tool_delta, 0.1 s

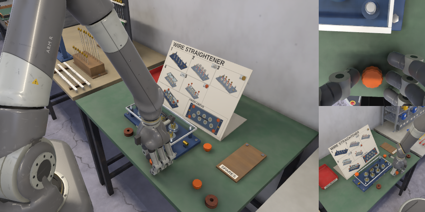R -46 699 611, 0 100 0, 63 0 -78, 38, tips 0 -30 175, 30 31 178, 0 31 178, -30 30 178. Base. Camera 725, -2 60 80, 100 4 0

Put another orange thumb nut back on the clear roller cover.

R500500500500500500485t500510500i500489500m500489500r500488500 B500500500
